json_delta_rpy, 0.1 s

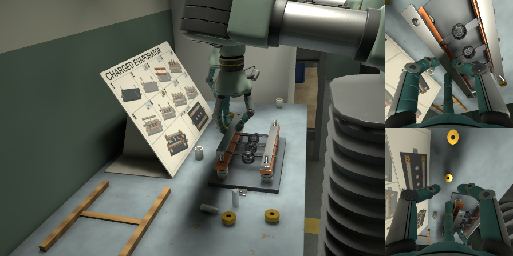R 499 -233 965, 0 0 -100, -95 32 0, 40, tips 0 -28 147, 25 14 147, -24 14 147. L 442 -55 943, 2 0 -100, -100 1 -2, 29, tips 0 15 147, 21 -16 147, -22 -15 147. Base. Camera 272 738 1289, 31 -87 -39, -95 -30 -8

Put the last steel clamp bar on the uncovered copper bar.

{"left": {"position": {"x": -0.2, "y": 0.2, "z": -1.2}, "grip": 0.10}}
